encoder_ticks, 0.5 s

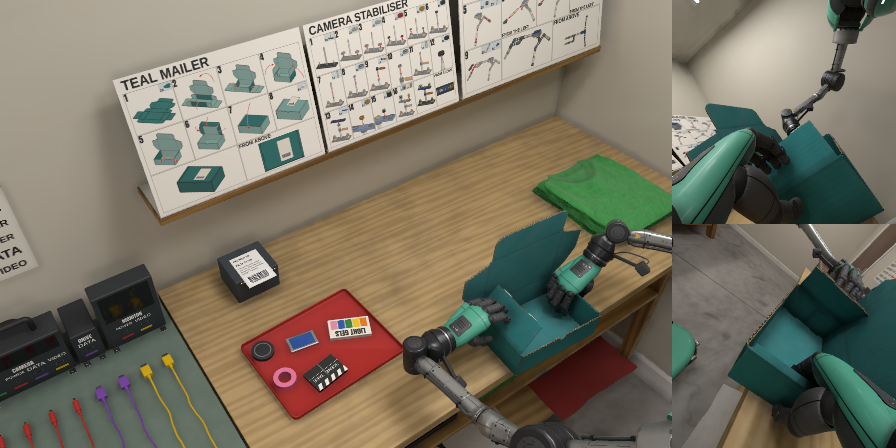R joints 49 37 -56 79 -92 66 119, 499 -116 857, 0 1 -100, 8 100 1, 9, tips 15 38 124, 21 61 125, 4 62 125, -13 65 121, -27 64 109. L joints 42 23 -24 46 121 -92 -100, 514 127 931, -3 -78 -62, 4 62 -78, 45, tips 15 -17 124, 21 -75 125, 4 -77 126, -13 -77 122, -28 -80 109. Torso joints 320. Base. Camera -29 888 2019, 63 -40 -66, -55 -83 -2
2610,2467,1411,2943,1006,2804,3408,9,15,38,124,21,61,125,4,62,125,-13,65,121,-27,64,109,2531,2315,1771,2576,3428,998,910,45,15,-17,124,21,-75,125,4,-77,126,-13,-77,122,-28,-80,109,320,0,0,2048

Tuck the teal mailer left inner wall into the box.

2609,2465,1409,2938,1004,2803,3404,0,15,42,122,21,60,125,4,63,125,-13,65,121,-27,64,109,2542,2341,1690,2705,3289,1088,1010,45,15,-16,124,21,-77,126,4,-77,126,-13,-77,122,-27,-80,109,320,0,0,2048
